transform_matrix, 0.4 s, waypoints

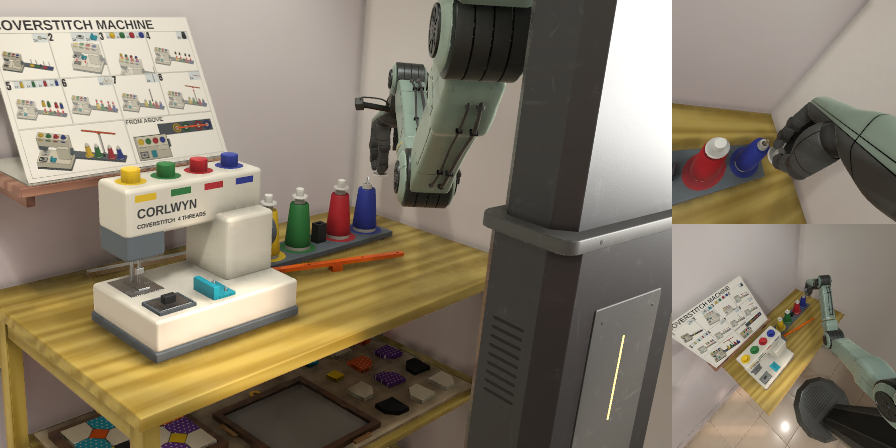R 723 -424 188, 8 -5 -100, 84 -53 10, 7, tips 20 42 148, 30 68 150, 8 68 150, -13 51 68. Base. Camera -598 759 615, 74 -60 -31, -61 -79 6
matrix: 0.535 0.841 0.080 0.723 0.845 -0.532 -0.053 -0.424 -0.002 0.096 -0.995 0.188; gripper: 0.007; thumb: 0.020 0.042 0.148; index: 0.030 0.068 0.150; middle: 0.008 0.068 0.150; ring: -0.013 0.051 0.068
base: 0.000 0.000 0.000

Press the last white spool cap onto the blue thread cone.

matrix: 0.535 0.841 0.087 0.757 0.845 -0.531 -0.057 -0.420 -0.002 0.104 -0.995 0.192; gripper: 0.000; thumb: 0.021 0.053 0.144; index: 0.029 0.061 0.148; middle: 0.008 0.062 0.148
